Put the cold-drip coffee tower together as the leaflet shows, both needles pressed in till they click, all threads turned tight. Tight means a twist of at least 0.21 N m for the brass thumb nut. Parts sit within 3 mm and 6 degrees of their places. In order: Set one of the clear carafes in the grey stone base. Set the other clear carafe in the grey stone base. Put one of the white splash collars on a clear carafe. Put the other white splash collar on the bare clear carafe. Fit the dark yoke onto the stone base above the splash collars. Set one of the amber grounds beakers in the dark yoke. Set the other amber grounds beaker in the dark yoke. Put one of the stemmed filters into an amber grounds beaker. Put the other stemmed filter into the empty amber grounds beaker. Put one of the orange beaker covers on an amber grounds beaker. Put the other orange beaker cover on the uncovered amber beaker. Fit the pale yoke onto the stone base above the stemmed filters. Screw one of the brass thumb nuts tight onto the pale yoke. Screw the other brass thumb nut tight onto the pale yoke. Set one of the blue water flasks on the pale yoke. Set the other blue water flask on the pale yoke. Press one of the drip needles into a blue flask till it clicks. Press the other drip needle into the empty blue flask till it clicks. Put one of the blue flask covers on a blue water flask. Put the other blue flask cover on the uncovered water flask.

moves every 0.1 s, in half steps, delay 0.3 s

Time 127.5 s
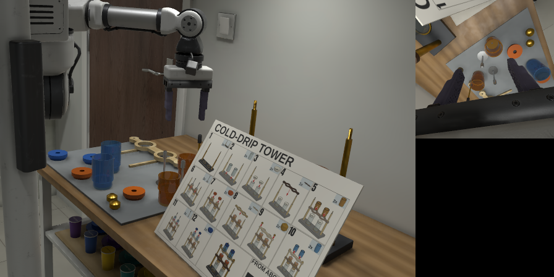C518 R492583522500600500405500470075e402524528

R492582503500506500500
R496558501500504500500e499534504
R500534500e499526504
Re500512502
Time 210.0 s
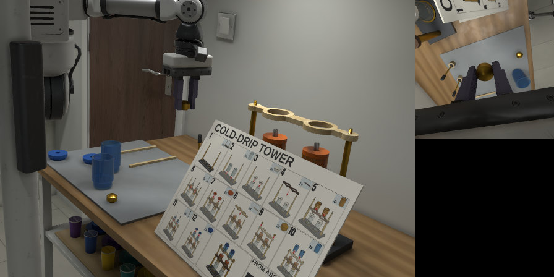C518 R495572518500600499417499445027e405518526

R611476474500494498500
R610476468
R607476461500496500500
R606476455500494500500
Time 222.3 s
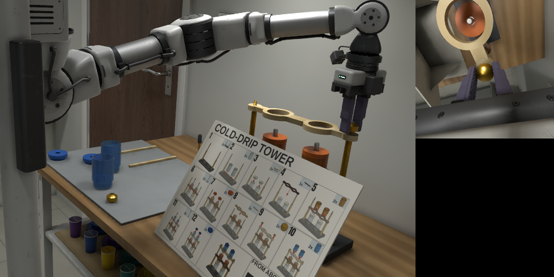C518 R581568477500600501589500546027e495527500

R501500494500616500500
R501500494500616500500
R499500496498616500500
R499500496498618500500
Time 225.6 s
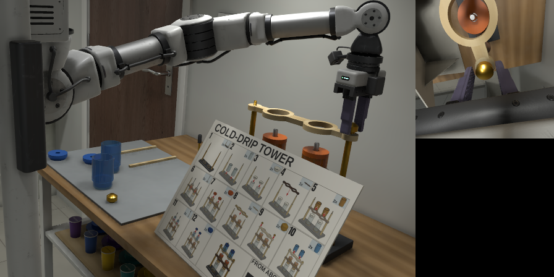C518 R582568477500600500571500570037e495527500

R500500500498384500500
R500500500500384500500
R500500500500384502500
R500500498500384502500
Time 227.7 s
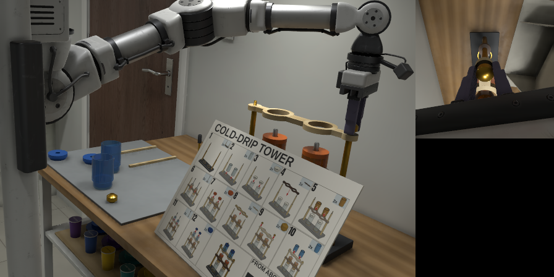C518 R582568477500600500442500419027e494519498

R498500500500618498500
R500500500500616498500
R500500500500616498500
R502500502500616498500
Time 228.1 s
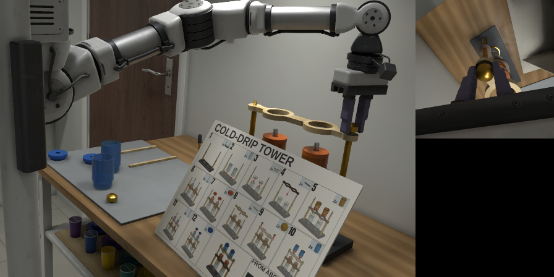C518 R582568477500600500405500468027e494520498

R502500502500616498500
R502500500500616498500
R504500501500616498500
R504500501498616498500
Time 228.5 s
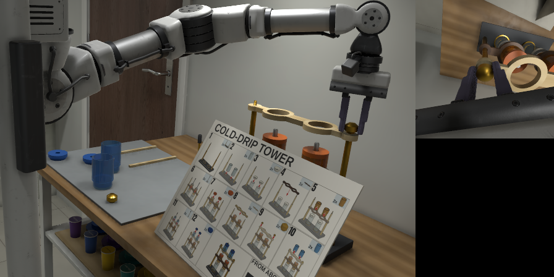C518 R581568477499600500412499548027e494523499

R504500501498616498500
R504500499498616498500
R504500499498616498500
R505500497498616498500
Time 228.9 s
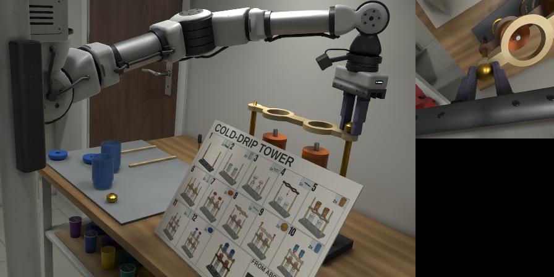C518 R581568477499600500475499597027e495525500

R505500497498616498500
R505500497498618498500
R505500497498618500500
R503500494498616500500
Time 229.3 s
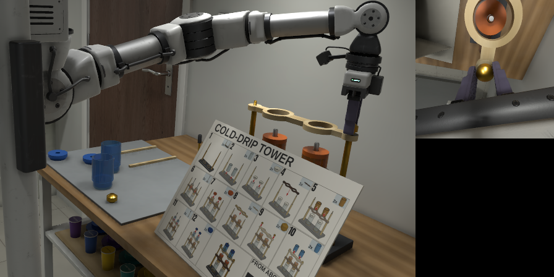C518 R581568477499600501554500584027e495526500

R503500494498616500500
R503500494498618500500
R501500494498618500500
R501500494498616500500
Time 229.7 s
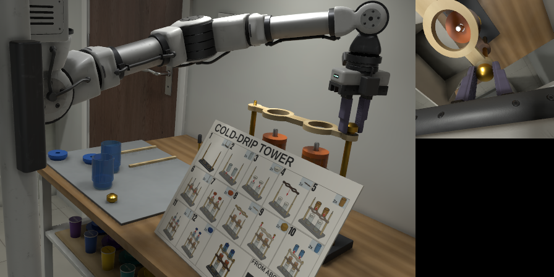C518 R581568477500600501599500517027e495528500

R501500494498616500500
R499500494500616500500
R499500494500618500500
R499500496500618500500
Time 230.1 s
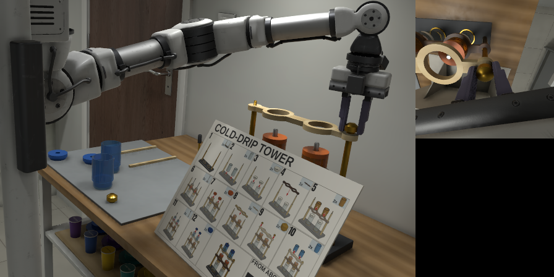C518 R582569477500600501579501439027e496529500

R499500496500610500500
R496500497500570500500
R496498497500528500500
hold
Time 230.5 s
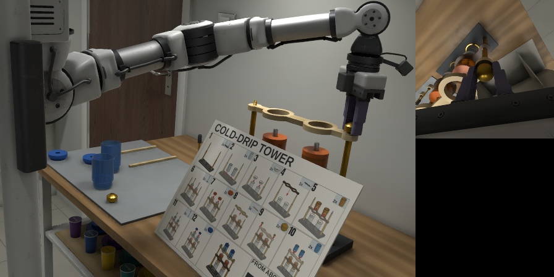C518 R582569477500600501508501400027e496530500

hold
R498498498500500500510
hold
hold
hold
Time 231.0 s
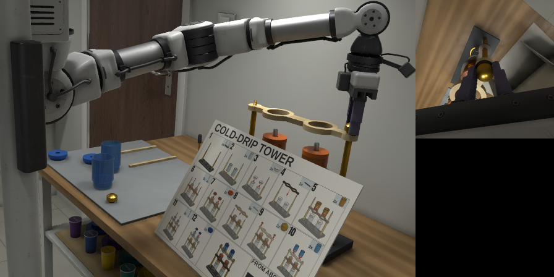C518 R582569477500600501487501401027e496531500

R500500500500492500500
R500502500498454500500
R500500500498410500500
R500500502500388502500
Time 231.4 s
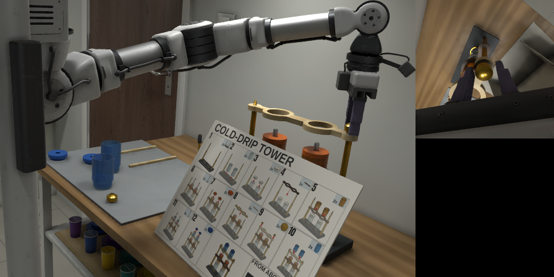C518 R582568477500600501487501401037e496530500

R500500500500384502500
R500500500500384502500
R500500500500384500500e498502502
R500500500500384500500
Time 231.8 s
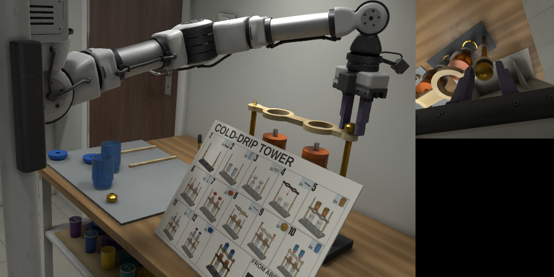C518 R582568477500600500547500412037e496530500

R498502500500384500500
R500500500500384500500
R500500500500384500500
R500500500500384500500
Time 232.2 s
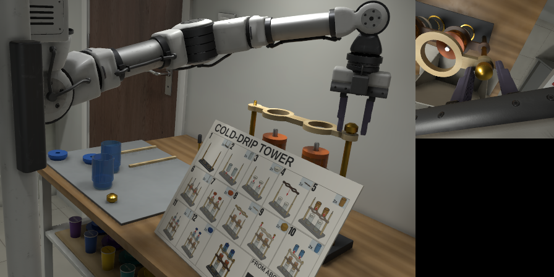C518 R582568477500600500597500475037e496529500

R500500500500384500500
R500500498498384500500
R500500498498384500500
R500500500500384500500
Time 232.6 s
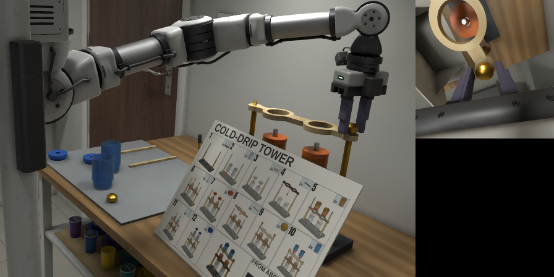C518 R582569477500600501584500554037e495528500

R500500500500384500500
R500500500500384500500
R500500502500384502500
R500500500500384502500
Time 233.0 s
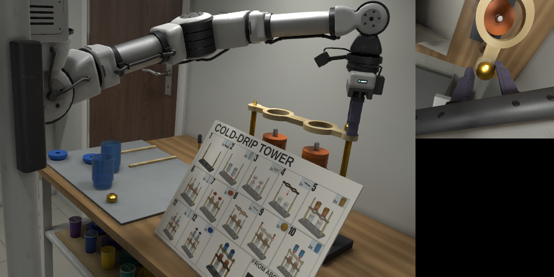C518 R582569477500600500517500599037e495526500

R500500498500384500500
R500500500500384500500e500496500
R500498500500384500500
R500500500500384500500
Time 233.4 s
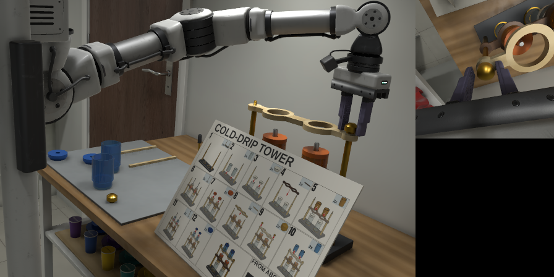C518 R582569477499600500439500579037e495524499

R500500500500384500500
R500500500500384500500
R500500500500384500500
R500500500500384502500
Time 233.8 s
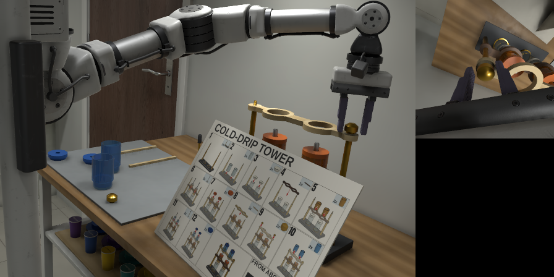C518 R582568477500600500400500509037e494523499

R500500500500392502482
R500500500500430500500
hold
hold
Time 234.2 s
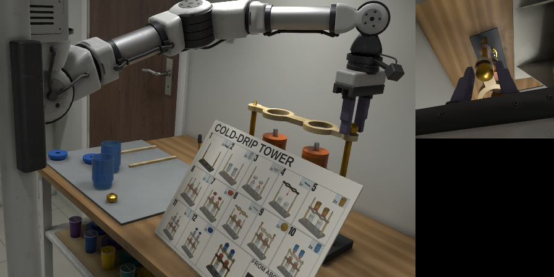C518 R582568477500600500426500433037e494520498

hold
R498500498500500500500
R498500498500506500500
R498500498500546500500
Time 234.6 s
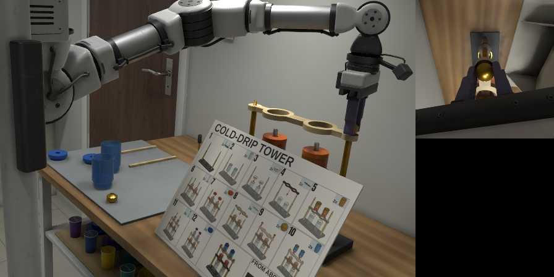C518 R582568477500600500442500419027e493519498

R498500498500590500500
R498500500500612500500
R500500500500616500500
R500500500500618500500
R500500500500618500500
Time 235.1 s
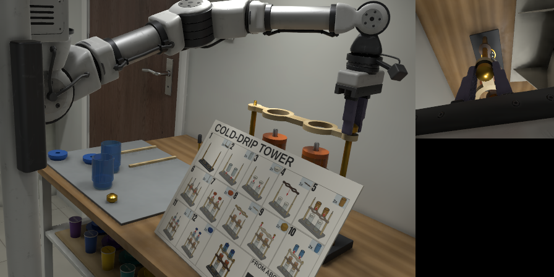C518 R582569477500600500420500440027e494520499

R500500500500616500500
R502500500500616500500
R502500500500616500500
R502500500500616498500
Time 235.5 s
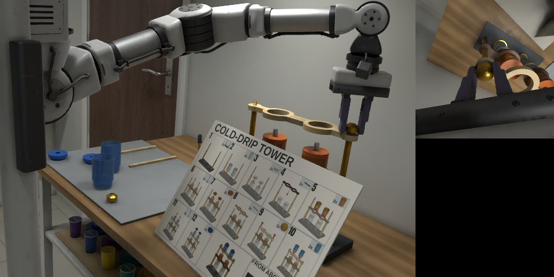C518 R581569477500600500402500519027e494522499

R502500500500616498500
R502500498500616498500
R504500499500616500500
R504500499500616500500
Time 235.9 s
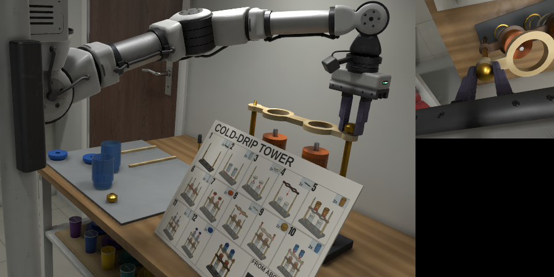C518 R581569477500600500447499585027e494525500

R504500499498616498500
R505500497498616498500
R503500496498616498500
R503500496500618500500
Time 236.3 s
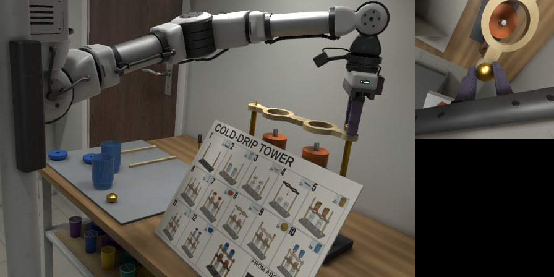C518 R581569477499600501526500596027e495526500

R503500496500618500500
R503500496500616500500
R503500496498616500500
R501500496498616500500
